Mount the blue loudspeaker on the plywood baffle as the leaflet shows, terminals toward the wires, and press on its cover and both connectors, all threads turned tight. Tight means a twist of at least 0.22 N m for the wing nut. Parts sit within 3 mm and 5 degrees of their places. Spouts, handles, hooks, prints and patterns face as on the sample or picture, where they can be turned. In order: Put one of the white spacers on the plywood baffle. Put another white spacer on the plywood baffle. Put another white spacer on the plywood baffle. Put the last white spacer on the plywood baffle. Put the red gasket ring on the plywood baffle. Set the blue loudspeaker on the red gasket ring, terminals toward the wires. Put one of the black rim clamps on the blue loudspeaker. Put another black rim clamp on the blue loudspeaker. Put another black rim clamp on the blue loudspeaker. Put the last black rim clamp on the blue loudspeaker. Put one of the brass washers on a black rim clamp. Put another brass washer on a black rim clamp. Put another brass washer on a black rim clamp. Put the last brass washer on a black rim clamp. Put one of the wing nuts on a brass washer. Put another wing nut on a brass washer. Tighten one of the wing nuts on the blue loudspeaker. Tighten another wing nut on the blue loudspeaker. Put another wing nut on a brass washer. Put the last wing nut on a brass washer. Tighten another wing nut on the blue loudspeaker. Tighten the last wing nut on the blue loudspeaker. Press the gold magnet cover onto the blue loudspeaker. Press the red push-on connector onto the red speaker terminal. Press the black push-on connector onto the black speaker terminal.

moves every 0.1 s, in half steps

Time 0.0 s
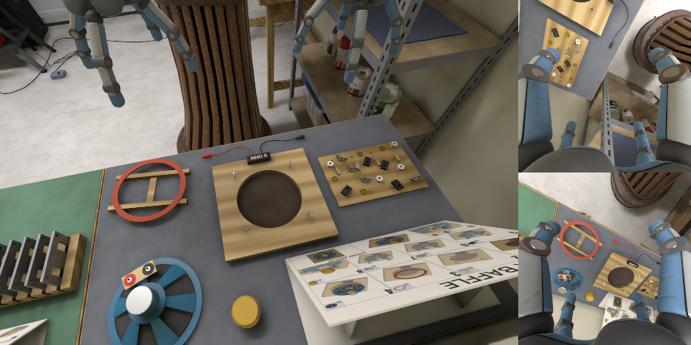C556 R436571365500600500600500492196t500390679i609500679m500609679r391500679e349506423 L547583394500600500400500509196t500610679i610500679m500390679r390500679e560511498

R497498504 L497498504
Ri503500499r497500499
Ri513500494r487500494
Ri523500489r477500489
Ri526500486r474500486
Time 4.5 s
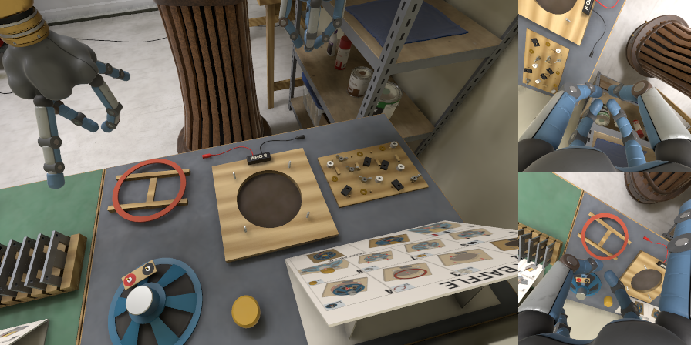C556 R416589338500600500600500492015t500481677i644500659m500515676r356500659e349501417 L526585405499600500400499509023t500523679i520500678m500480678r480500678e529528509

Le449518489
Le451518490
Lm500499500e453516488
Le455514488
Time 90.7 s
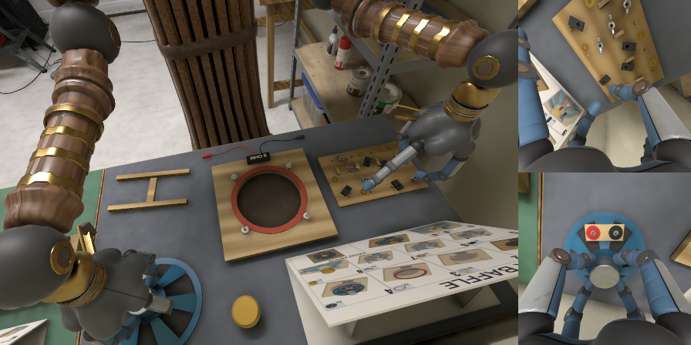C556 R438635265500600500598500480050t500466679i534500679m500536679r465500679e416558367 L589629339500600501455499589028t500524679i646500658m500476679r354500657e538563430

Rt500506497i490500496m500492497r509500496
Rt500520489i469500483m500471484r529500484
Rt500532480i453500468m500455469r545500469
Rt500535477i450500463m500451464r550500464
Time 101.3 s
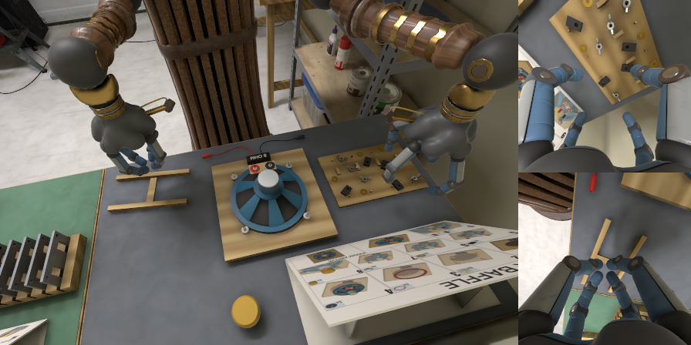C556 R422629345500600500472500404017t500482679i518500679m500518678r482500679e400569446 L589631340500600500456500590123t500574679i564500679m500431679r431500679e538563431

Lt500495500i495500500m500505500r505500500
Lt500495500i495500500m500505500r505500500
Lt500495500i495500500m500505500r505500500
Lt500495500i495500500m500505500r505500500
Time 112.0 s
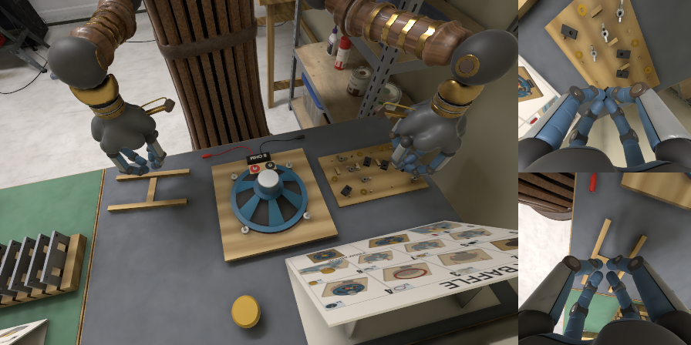C556 R422629345500600500472500404017t500482679i518500679m500518678r482500679e400569446 L586630344500600500455500589013t500517676i511500677m500485676r488500677e535565435

L481442494500506500500
L456454487502512501500
L428468474502520501500
L406476465500526500500
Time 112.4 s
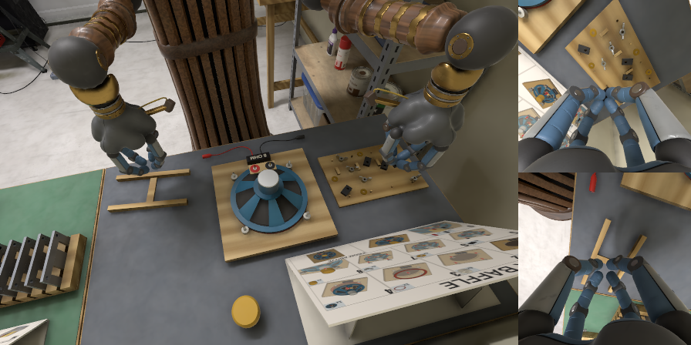C556 R422629345500600500472500404017t500482679i518500679m500518678r482500679e400569446 L574621339500600500466500594013t500517676i511500677m500485676r488500677e534565434

L393480461500528500500
L385484459500530500500
L385486459500532500500
L387488459499532502500
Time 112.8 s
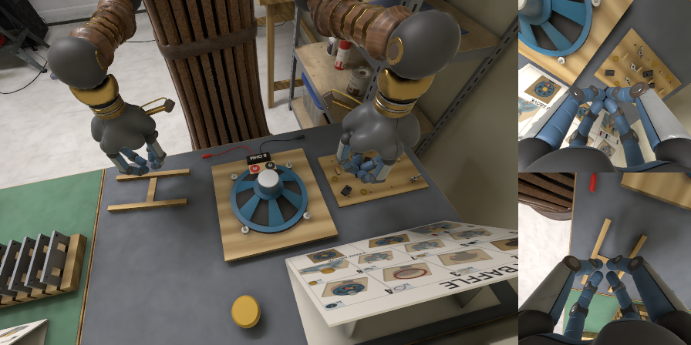C556 R422629344500600500472500404017t500482679i518500679m500518678r482500679e400569446 L549618330501600500489500599013t500517676i511500677m500485676r488500677e529565431

L387492459499532502500
L387498459499532502500
L386502461499530502500
L387504459499530502500
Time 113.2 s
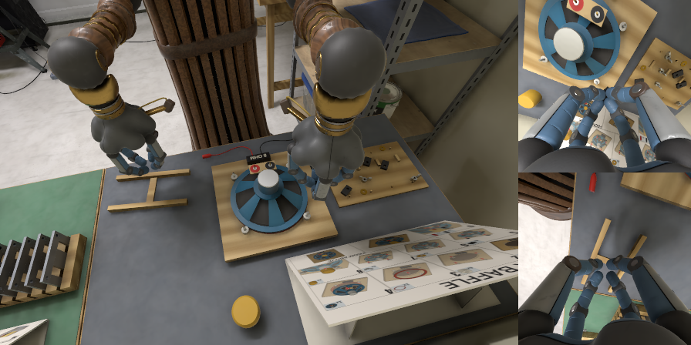C556 R422629344500600500472500404017t500482679i518500679m500518678r482500679e400569446 L523618320500600501513499599013t500517676i511500677m500485676r488500677e524562424

L387510459499532502500
L389512460499532502500
L388512462498530501500
L396518464498528501500
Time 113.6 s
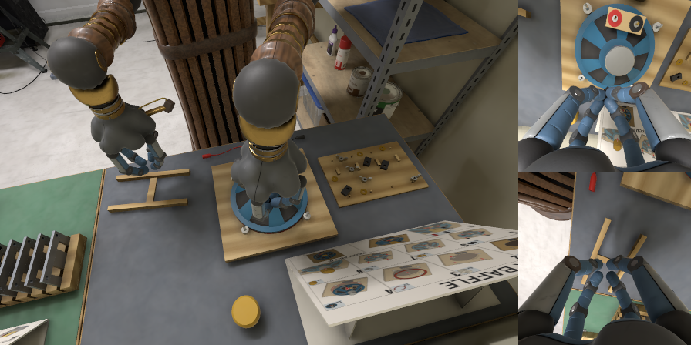C556 R422629344500600500472500404017t500482679i518500679m500518678r482500679e400569446 L498621311501600501537499593013t500517676i511500677m500485676r488500677e518558414

L409526468499526502500
L436526476499518502500
L470524489498508501500
L492520500497504503500
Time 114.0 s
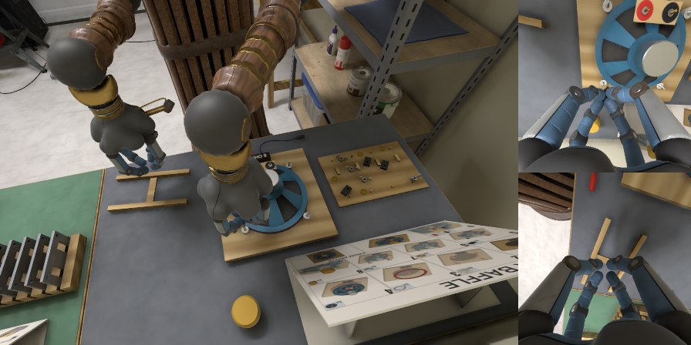C556 R422629344500600500472500404017t500482679i518500679m500518678r482500679e400569446 L486627306501600501547499588013t500517676i511500677m500485676r488500677e513553406

L499514502
L501506502
hold
hold
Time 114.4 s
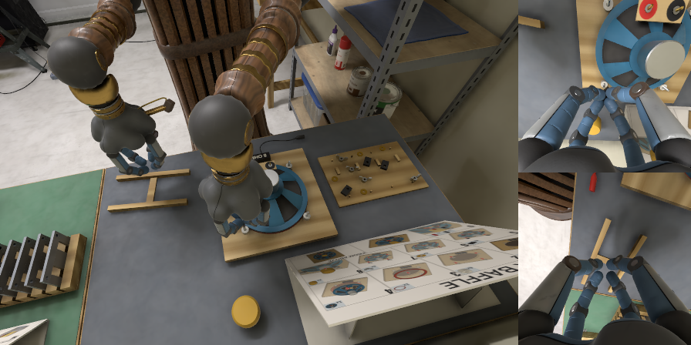C556 R422629345500600500472500404017t500482679i518500679m500518678r482500679e400569446 L486629306500600500548500588013t500517676i511500677m500485676r488500677e513553407

hold
hold
L501498502
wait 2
L501502502
L501506502
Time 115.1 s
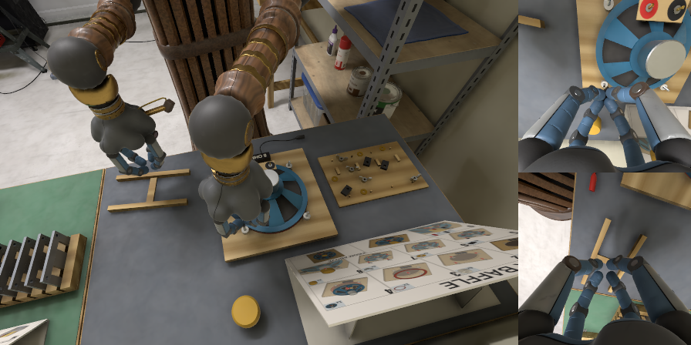C556 R422629344500600500472500404017t500482679i518500679m500518678r482500679e400569446 L486629306500600500548500588013t500517676i511500677m500485676r488500677e513553407

L501508502500498500500
L501508504
L501510504500498500500
L501510502
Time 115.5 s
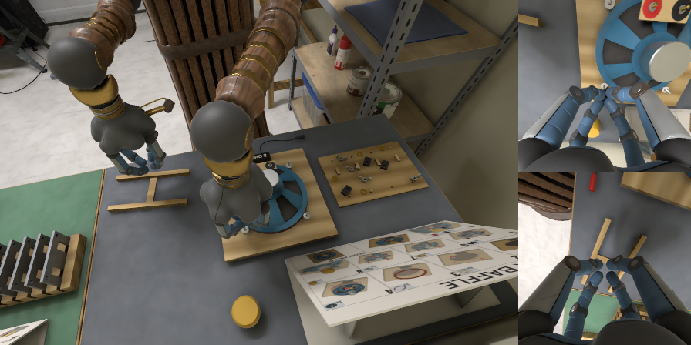C556 R422629344500600500472500404017t500482679i518500679m500518678r482500679e400569446 L486631307500600501547499588013t500517676i511500677m500485676r488500677e513553407

L501508502498498499500
L501508502
L501510504500498500500
L501508502
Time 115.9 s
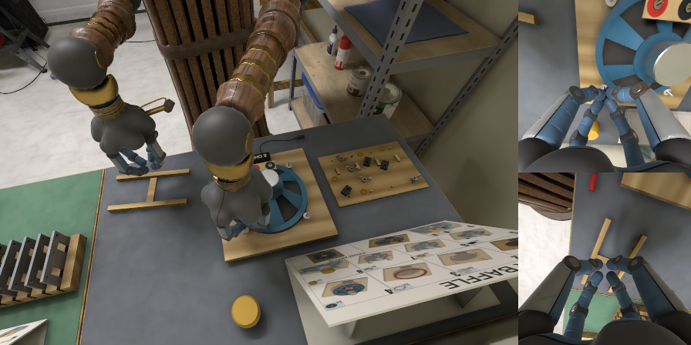C556 R422629344500600500472500404017t500482679i518500679m500518678r482500679e400569446 L486634306500600500545500589013t500517676i511500677m500485676r488500677e513553407

L501508502500498500500
L499508502
L499510502
L501510502
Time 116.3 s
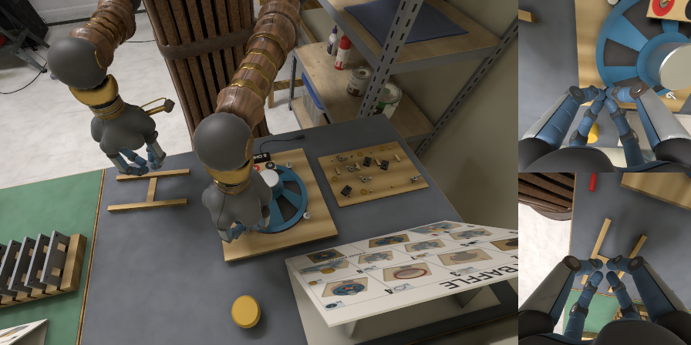C556 R422629344500600500472500404017t500482679i518500679m500518678r482500679e400569446 L486636306500600501545499590013t500517676i511500677m500485676r488500677e513552406

L501508502
L501508502
L501510504
L501510504
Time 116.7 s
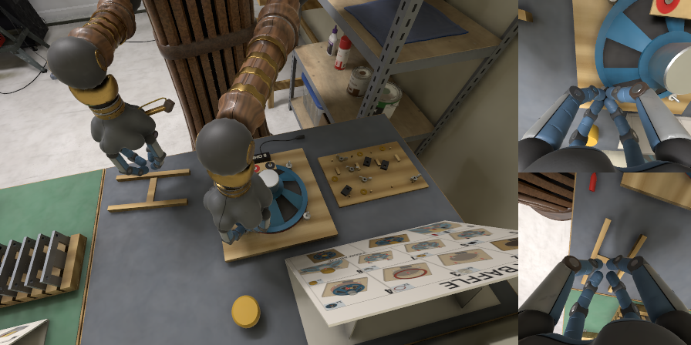C556 R422629344500600500472500404017t500482679i518500679m500518678r482500679e400569446 L486639306500600501545499590013t500517676i511500677m500485676r488500677e512552406

L501508502
L501508502
L499506502
hold
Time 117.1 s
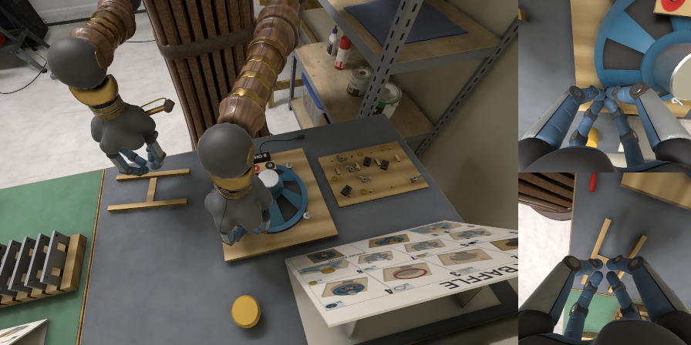C556 R422629344500600500472500404017t500482679i518500679m500518678r482500679e400569446 L486641306500600501545499590013t500517676i511500677m500485676r488500677e512552405

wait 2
Lt500495497i490500494m500509495r510500494
L501498502t500500499i499500498m500502499r501500498
Lt500505502i509500501m500494502r491500501
Lt500507503i513500503m500491503r488499503
Li513500503m500491503r488499503
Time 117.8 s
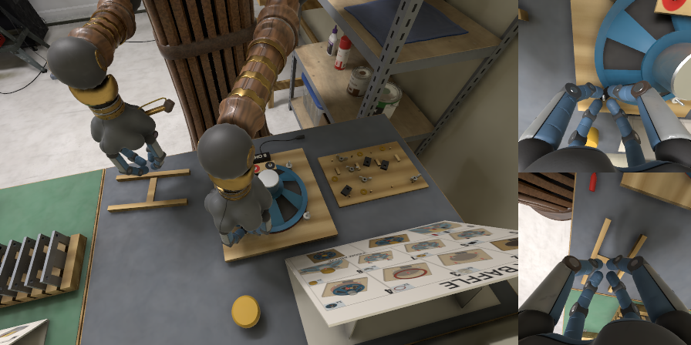C556 R422629344500600500472500404017t500482679i518500679m500518678r482500679e400569446 L486641306500600501545500590024t500523678i520500678m500479678r480500678e512552405

Li507500502
L501488502
L501468502r499500500
L505442506
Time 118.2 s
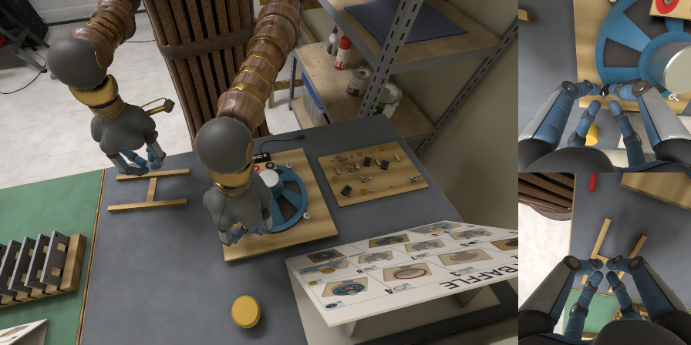C556 R422629344500600500472500404017t500482679i518500679m500518678r482500679e400569446 L486636306500600500545500589029t500524679i524500679m500476679r475500679e513552406

L510418507
L536422519t500494500i495500500m500505500r505500500
L574444539
L601466554t500494500i494500500m500506500r505500500
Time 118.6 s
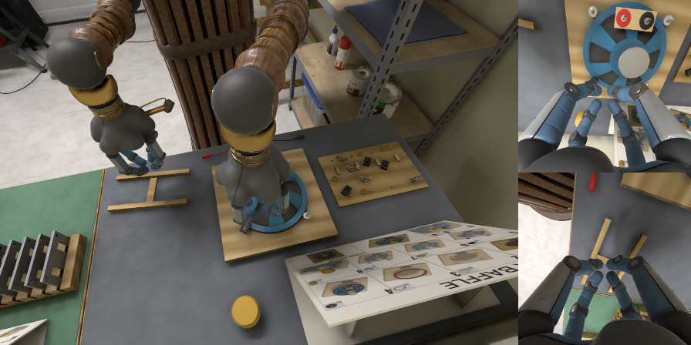C556 R422629344500600500472500404017t500482679i518500679m500518678r482500679e400569446 L497622312500600500545500589020t500519679i520500679m500479679r479500679e517557413

L614478560t500494500i494500500m500506500r505500500
L616484560t500494500i494500500m500506500r505500500
L616488560502498499500t500494500i494500500m500506500r505500500
L616490560t500494499i494500499m500506499r506500499
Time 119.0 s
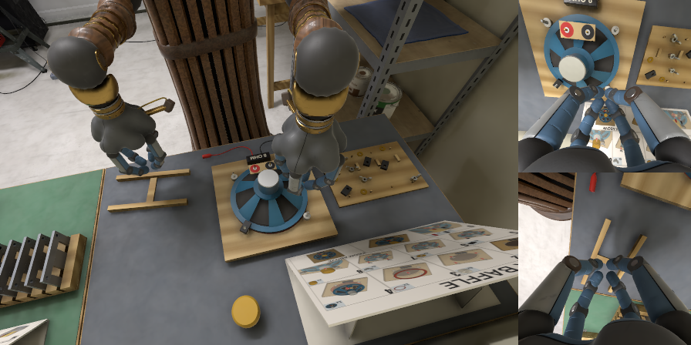C556 R422629345500600500472500404017t500482679i518500679m500518678r482500679e400569446 L522618325499600500544500590007t500512679i514500680m500486680r484500679e524563426

L615494562t500494499i494500499m500506499r506500499
L615500562t500494500i494500500m500506500r505500500
L616504560i493500499m500506499r505500500
L616506560501498498500r507501499
